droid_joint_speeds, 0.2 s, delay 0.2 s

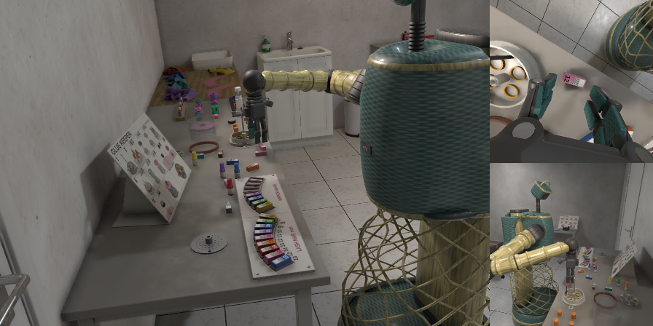R joints 126 105 63 134 89 101 -155, 417 -519 858, 1 1 -100, -11 99 1, 61. Torso joints 518. Base. Camera 790 1151 1449, -17 -91 -38, -97 22 -9

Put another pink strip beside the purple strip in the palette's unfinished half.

[-0.03, 0.01, -0.05, 0.00, -0.05, -0.06, 0.01, 0.46, 0.000, 0.000, 0.000, 0.00]
